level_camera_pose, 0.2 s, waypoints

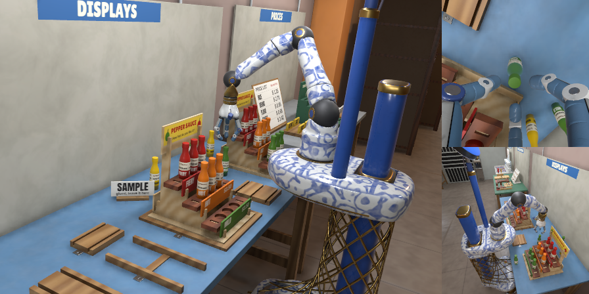R 72 529 1729, 1 100 -1, -88 1 47, 43, tips 0 -30 146, 25 15 146, -25 15 146. Base. Camera 715, 3 32 95, 100 -9 0
R518632682501600499412501547043t500500500i500500500m500500500 B500500500

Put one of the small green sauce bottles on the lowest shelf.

R518637685500600500412500547044
